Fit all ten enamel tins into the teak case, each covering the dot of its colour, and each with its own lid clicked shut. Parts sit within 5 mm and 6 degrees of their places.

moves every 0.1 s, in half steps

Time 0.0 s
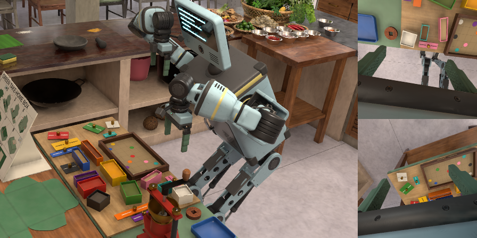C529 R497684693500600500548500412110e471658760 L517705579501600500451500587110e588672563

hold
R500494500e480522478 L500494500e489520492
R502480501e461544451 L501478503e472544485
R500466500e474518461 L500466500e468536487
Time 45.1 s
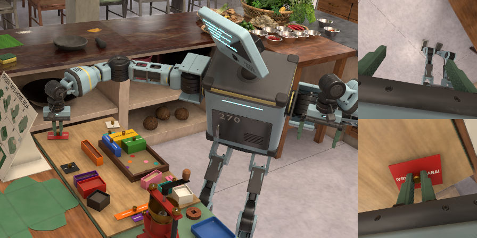C529 R391761669500600500402500481013e452697716 L641695583500600500406500533110e708673596

R516464472500496500500
R527442449500494500500
R541428426500492500500
R550440411500488500500
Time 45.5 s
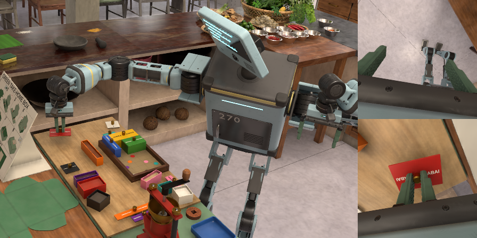C529 R397750658500600500403500476013e451696714 L641695583500600500406500533110e708673596

R554462404500488500500e490494457
R554484399500488500500e492494449
R556496400500488500500
R558502401500486500500
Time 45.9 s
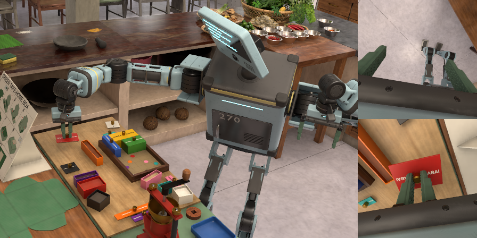C529 R408745640500600500405500468013e449695703 L641696583500600500406500533110e708673596

R555502402498486499500
R555502402498488499500
R555500402498488499500
R558500401500486500500
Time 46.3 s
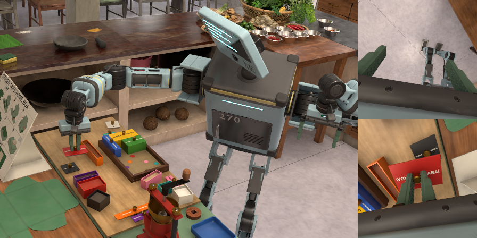C529 R422745615500600500409500458013e450696687 L641695583500600500406500533110e708673596

R558502401500486500500
R555502402500488500500
R555502402500488500500
R552500408498488499500e531492415
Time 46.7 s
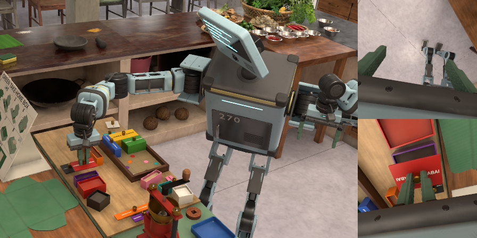C529 R433745596500600500413500450013e454696667 L641695583500600500406500533110e708673596

R546500420498490499500
R532500444500492500500
R519502467
R508500484
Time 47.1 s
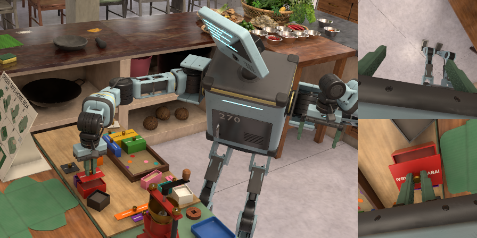C529 R442745581500600501417501444013e460695655 L641695583500600500406500533110e708673596

hold
hold
R504510497499498502500
R508522493
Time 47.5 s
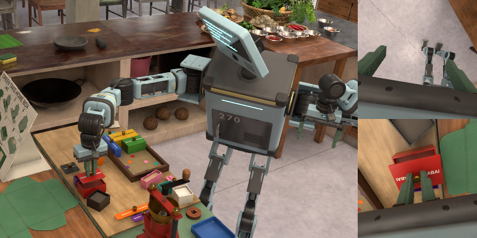C529 R442745579500600500417500444013e461696654 L641695583500600500406500533110e708673596

R507526495
R501524498
R500524500
R500524500
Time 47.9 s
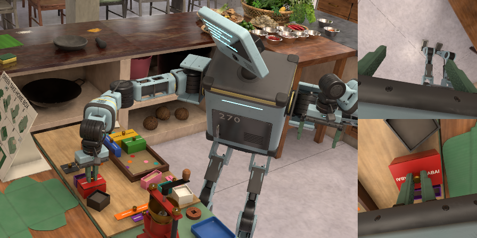C529 R443751579499600500418500443013e461698654 L641695583500600500406500533110e708673596

R500526500
R500534500
R499534502
R499534502
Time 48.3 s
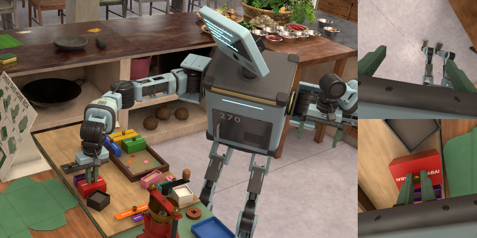C529 R443752578499600499418499443013e461699654 L641695583500600500406500533110e708673596

hold
hold
R499516502
R499494502
R501460503
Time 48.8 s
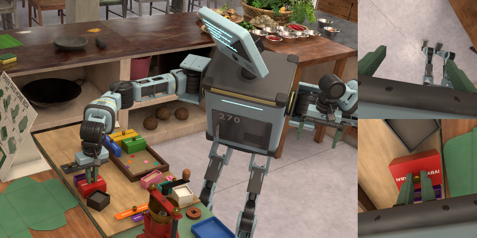C529 R443752578499600500418499443013e461699654 L641696583500600500406500533110e708673596

R505426507
R519420525
R531438546
R542466568
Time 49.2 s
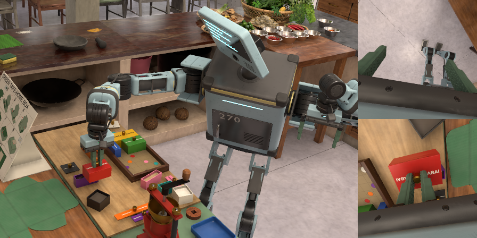C529 R447737584499600500418499443013e458693660 L641695583500600500406500533110e708673596

R554488585
R560496594
R565498599
R567498600e482496591
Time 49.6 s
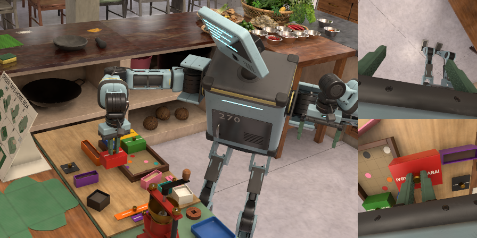C529 R462736607499600500418499443013e451694679 L641695583500600500406500533110e708673596

R567498600499500497500
R565498599
R565500599
R563500594
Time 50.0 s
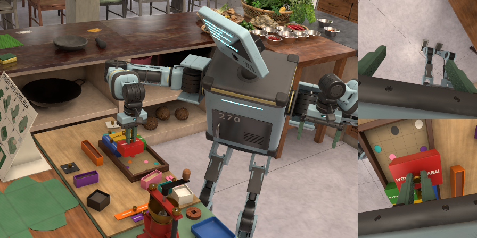C529 R474736626500600499418499443013e449693698 L641695583500600500406500533110e708673596

R557500584
R542500563
R525498539
R514500518
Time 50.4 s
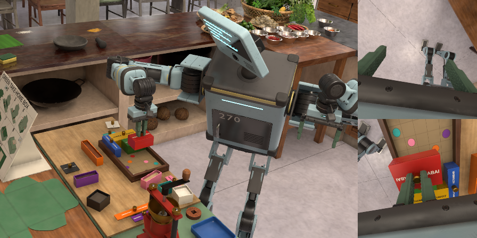C529 R483736640500600499418499443013e450693708 L641695583500600500406500533110e708673596

hold
R500500500
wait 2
R501504498502502501500
R504512497
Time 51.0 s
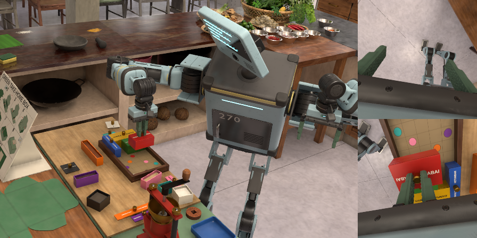C529 R484736640500600500417500444013e450693708 L641695583500600500406500533110e708673596

R503516499
R500516500
R500520500
R500526500
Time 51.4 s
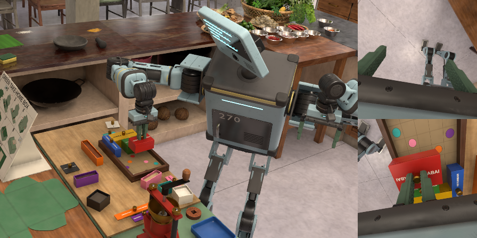C529 R484740640500600501417500444013e450694708 L641695583500600500406500533110e708673596

R500530500
R500532500
R499530502
R500526504
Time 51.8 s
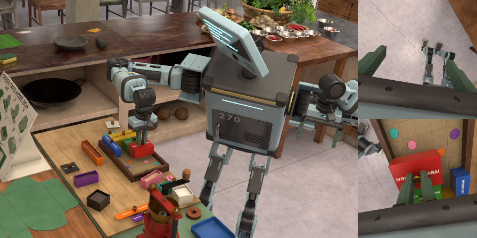C529 R484747640500600501417500444013e450695709 L641695583500600500406500533110e708673596

R501518503
R501512503
hold
hold
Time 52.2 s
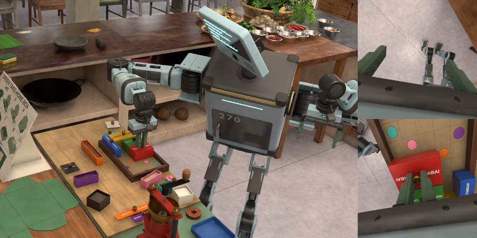C529 R484750641500600501417500444013e450696710 L641695583500600500406500533110e708673596

hold
R500500500500500500517
hold
hold
hold
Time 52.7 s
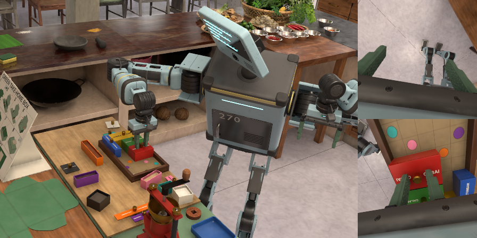C529 R484750641500600501417500444030e450696710 L641695583500600500406500533110e708673596

R500492500
R501476498
R496466503
R488466514
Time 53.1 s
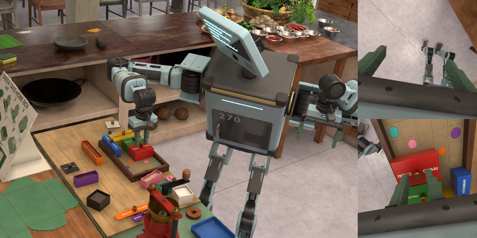C529 R484747641500600500417500444030e450695710 L641695583500600500406500533110e708673596

R472474531
R451488549
R433498567e529496599
R424500578500498500500e540500609
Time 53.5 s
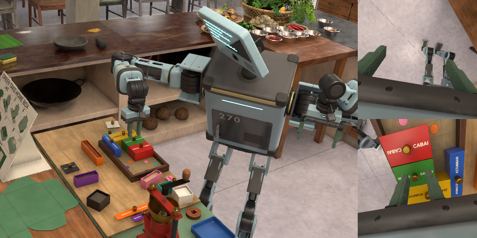C529 R474743651500600500417500444030e454693725 L641695583500600500406500533110e708673596

R418500585e548502602
R418502585e552500594
R422514582e551498578
R427528576e544500560
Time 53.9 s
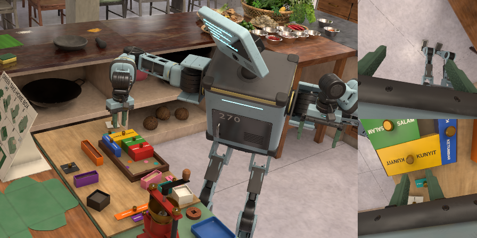C529 R457744669500600499418500443030e465694746 L641695583500600500406500533110e708673596

R440534564502498501500
R459528542
R477518524
hold
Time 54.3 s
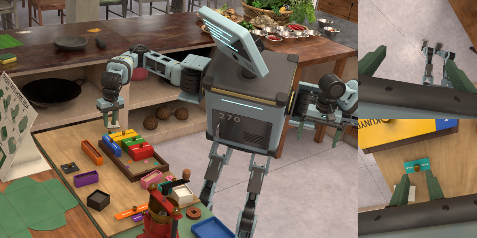C529 R447750679500600500418500443030e471693753 L641695583500600500406500533110e708673596

hold
hold
hold
R500518500
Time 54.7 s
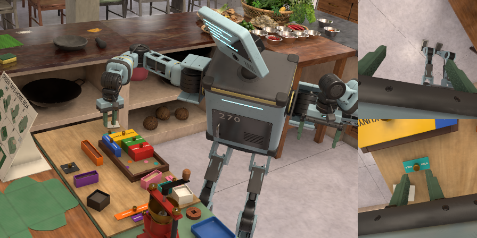C529 R447750679500600500418500443030e471693753 L641695583500600500406500533110e708673596

R502538501
R502546501
R502544501
R502532501e496506494
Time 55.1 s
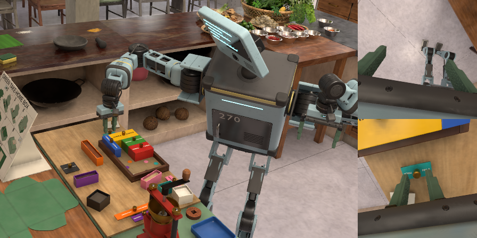C529 R447759679500600500418500443030e470692752 L641695583500600500406500533110e708673596

R500518500e500508500
R500508500
hold
R500500500
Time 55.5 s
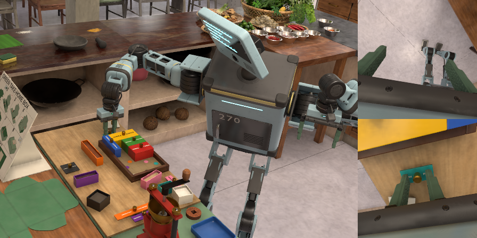C529 R447762679500600500418500443030e470694752 L641695583500600500406500533110e708674596

R500500500500500500470
hold
hold
hold
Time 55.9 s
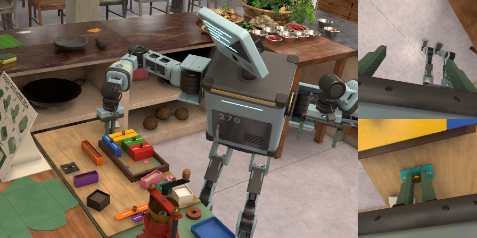C529 R447762679500600500418500443013e470693752 L641695583500600500406500533110e708674596

hold
hold
R500480500
R501456498
R505432489
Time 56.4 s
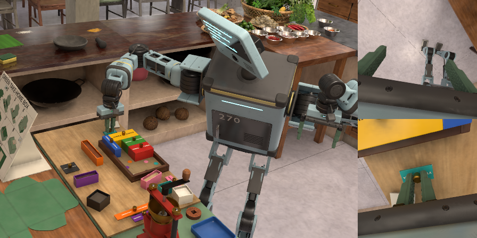C529 R447757679500600500418499443013e471693752 L641695583500600500406500533110e708674596

R514418476e488504488
R533422452e471504464
R550438426e454500439
R563468408e443502416
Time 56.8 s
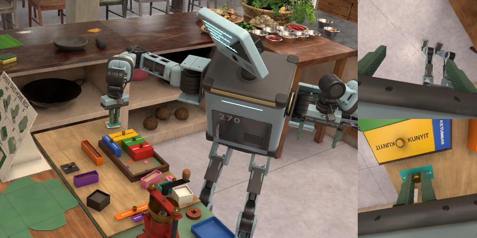C529 R454741670499600500418500443013e465693745 L641695583500600500406500533110e708674596

R568488398e440504404
R572502395
R572502395
R572502395498500499500
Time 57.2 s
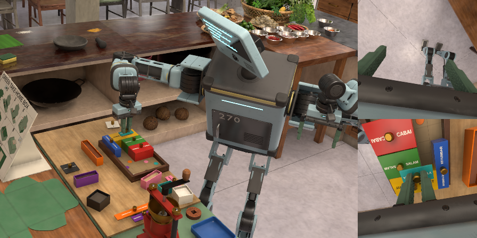C529 R469739647499600501418500442013e453694721 L641695583500600500406500533110e708673596

R572502395
R571502397
R572500395
R571500397498500499500e509498368
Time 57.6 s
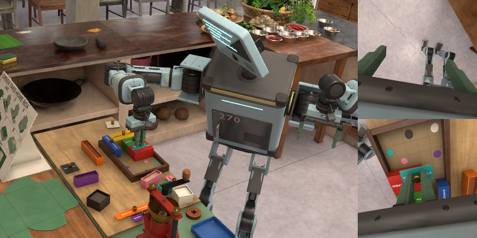C529 R485739624500600501418500443013e449695691 L641695583500600500406500533110e708673596

R573502398
R573504398
R570510399
R566522403
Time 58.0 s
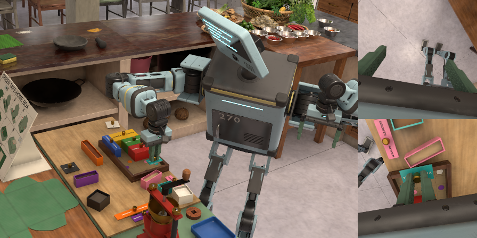C529 R501740601500600501418500443013e456695663 L641695583500600500406500533110e708673596

R561530412498500499500e546508411
R545522435
R527508460
R512502481
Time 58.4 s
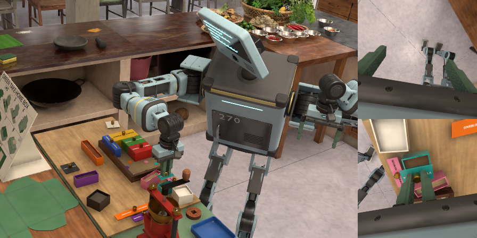C529 R511744587500600500418500443013e465696648 L641695583500600500406500533110e708674596

hold
hold
hold
R501512498
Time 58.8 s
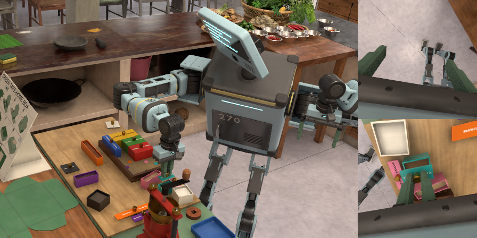C529 R511745586500600500418500443013e465697647 L641695583500600500406500533110e708674596

R502524496
R501528498
R499528497
R500526500
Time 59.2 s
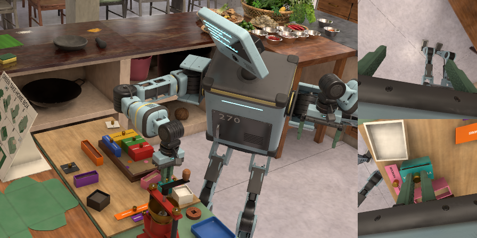C529 R511751585500600500418500443013e465699647 L641695583500600500406500533110e708674596

R500524500
R500526500
R499534502502500501500
R499534502
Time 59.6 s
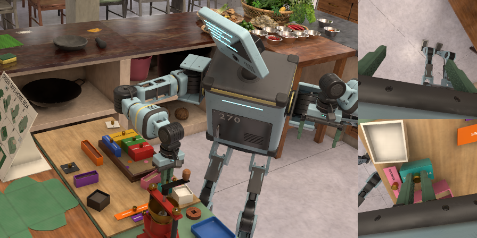C529 R512753585500600499418499443013e465701647 L641695583500600500406500533110e708673596

hold
hold
R499516502
R498496504503502499500
R496464512502512501500
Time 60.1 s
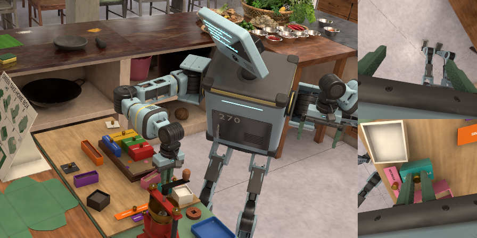C529 R512752585500600500418500443013e465701647 L641696583500600500406500533110e708674596

R494432522500524500500
R493434537500540500500
R490456548500554500500e479474534
R488478552500560500500
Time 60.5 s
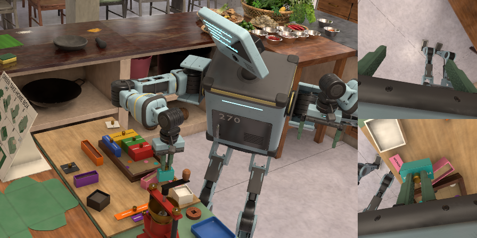C529 R510740593500600500405500469013e462695653 L641695583500600500406500533110e708673596

R487494554500562500500
R490500557500564500500
R490498557500564500500
R488500556502566501500
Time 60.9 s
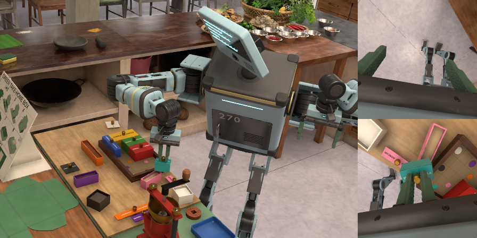C529 R508739604500600499401500511013e456695663 L641695583500600500406500533110e708673596

R486500556502566501500
R488500556500564500500e481492553
R488500556500564500500
R490506553500560500500
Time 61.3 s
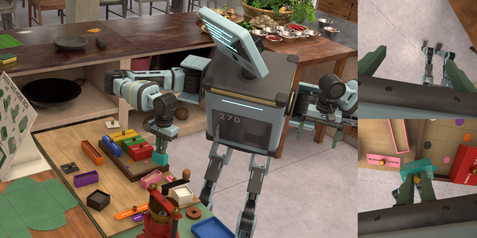C529 R505740618500600500421500562013e452694674 L641695583500600500406500533110e708673596

R491512545500552500500
R493510532500536500500
R495504520500522500500
R498500508502512501500
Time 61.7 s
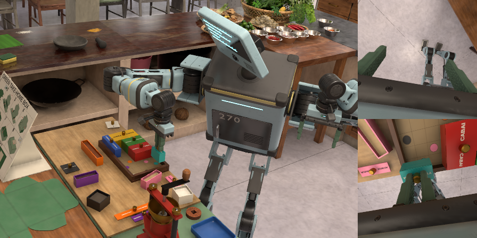C529 R503742625500600499442501581013e450695682 L641695583500600500406500533110e708673596

hold
hold
hold
R499506502499494497500
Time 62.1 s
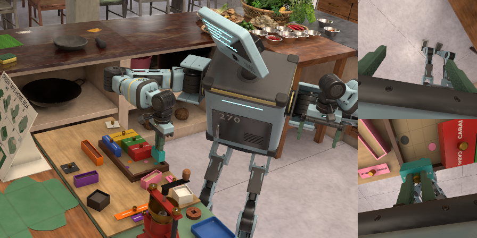C529 R503742626500600500444500583013e451695681 L641695583500600500406500533110e708673596

R500514504499490497500
R500518504
R502518501
R501520498
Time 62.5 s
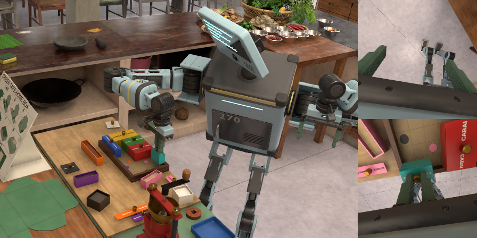C529 R503745626501600500441501581013e450696683 L641695583500600500406500533110e708673596

R503524499
R502524501
R503518499
R503510499
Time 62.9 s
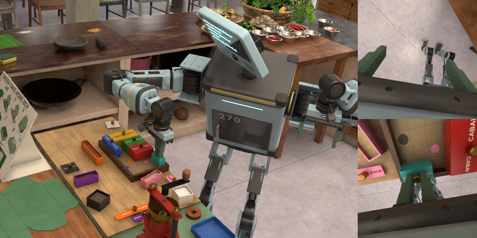C529 R504750626501600500441501581013e450698682 L641695583500600500406500533110e708673596

R503504499
hold
R500500500
hold
hold
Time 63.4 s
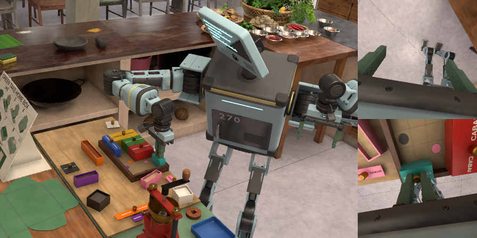C529 R504750626501600500441501581013e451698682 L641695583500600500406500533110e708673596

R500500500501500498517
hold
R500500500500500500500
hold
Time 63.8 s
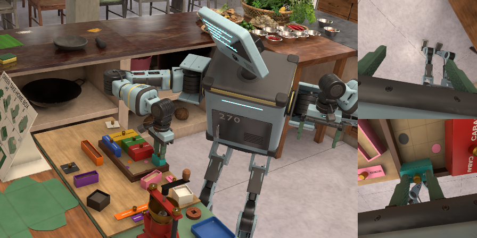C529 R504750626501600500441501581030e450698682 L641695583500600500406500533110e708673596

R500490500
R500472500
R499462493500504500500e502480492
R496464480500512500500e504482482
